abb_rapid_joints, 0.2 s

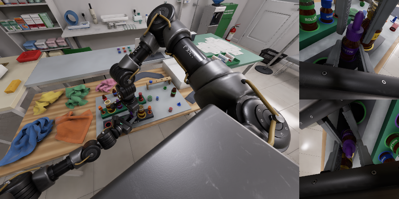R joints 107 16 -128 116 -54 1 -95, 446 -151 95, 0 0 -100, 98 18 0, 32. L joints 47 17 -97 101 9 -23 -131, 445 -147 52, 37 -88 -31, -92 -38 0, 31. Torso joints 695. Base. Head -36 51. Camera 112 -45 635, 51 -37 -78, -59 -81 0
T_ROB_R: MoveAbsJ [106.6,15.8,-127.6,116.4,-53.9,1.0,-95.1], vmax, fine, tool0;
T_ROB_R: g_MoveTo 31.8;
T_ROB_L: MoveAbsJ [47.4,16.6,-96.9,101.1,8.6,-22.9,-130.7], vmax, fine, tool0;
T_ROB_L: g_MoveTo 30.7;
Set_torso [694.8];
Set_base [0.0,0.0,0.0];
Set_head [-35.9,51.0];

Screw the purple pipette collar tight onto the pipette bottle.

T_ROB_R: MoveAbsJ [106.6,15.8,-127.7,116.3,-53.8,1.0,-96.4], vmax, fine, tool0;
T_ROB_L: g_MoveTo 21.1;
